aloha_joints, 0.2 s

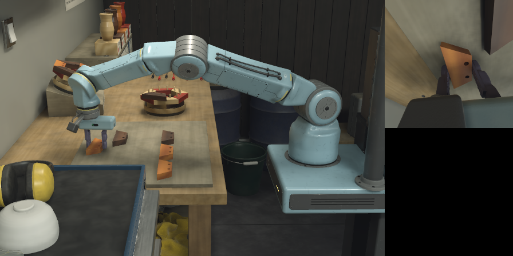R joints -14 64 -37 57 12 82 54, 735 -10 28, -1 0 -100, -100 10 1, 37. Torso joints 499. Camera 429 1436 603, 0 -94 -34, -100 0 0
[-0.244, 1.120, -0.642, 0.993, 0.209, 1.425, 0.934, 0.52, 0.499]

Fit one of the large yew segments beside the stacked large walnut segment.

[-0.245, 1.119, -0.642, 0.997, 0.211, 1.421, 0.935, 0.00, 0.499]
